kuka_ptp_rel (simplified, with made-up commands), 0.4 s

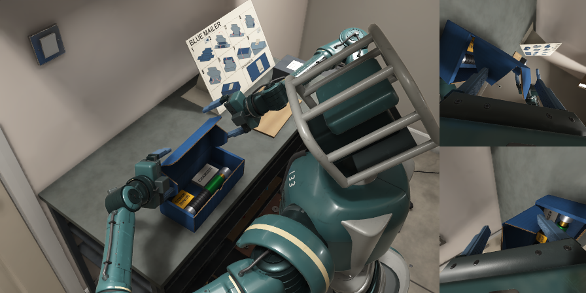R joints 114 56 -112 136 48 -58 166, 462 -138 187, 72 27 -64, -60 -22 -77, 100. L joints 72 65 -71 116 122 -40 60, 447 105 194, 21 -87 -44, 33 -36 87, 100. Torso joints 287. Base. Camera -71 588 979, 42 -57 -70, -80 -59 1

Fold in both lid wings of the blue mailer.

R: PTP_REL {A1 -1.75, A2 -0.24, A3 2.07, A4 0.01, A5 0.03, A6 -1.15, A7 -0.30}
L: PTP_REL {A1 -3.78, A2 -5.21, A3 3.64, A4 -10.07, A5 15.51, A6 -12.30, A7 -20.52}
